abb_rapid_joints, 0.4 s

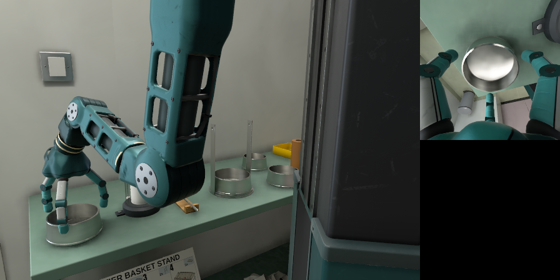R joints 32 5 108 15 -76 158, 418 -183 56, 0 0 -100, -99 16 0, 128, tips 0 -72 153, 62 36 152, -63 36 153. Torso joints 768. Base. Camera 5 376 363, 15 -96 -22, -99 -16 0
MoveAbsJ [32.4,4.9,108.4,14.8,-76.0,158.1], vmax, fine, tool0;
g_MoveTo 127.6;
Set_thumb [0.0,-72.4,153.0];
Set_index [61.9,35.7,152.5];
Set_middle [-62.7,36.2,152.7];
Set_torso [768.4];
Set_base [0.0,0.0,0.0];

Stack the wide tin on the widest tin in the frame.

MoveAbsJ [32.4,4.2,106.2,15.1,-73.2,157.2], vmax, fine, tool0;
g_MoveTo 123.9;
Set_thumb [0.0,-71.4,153.0];
Set_index [61.9,36.0,152.1];
Set_middle [-61.7,35.5,152.3];
Set_base [-0.4,0.0,0.0];
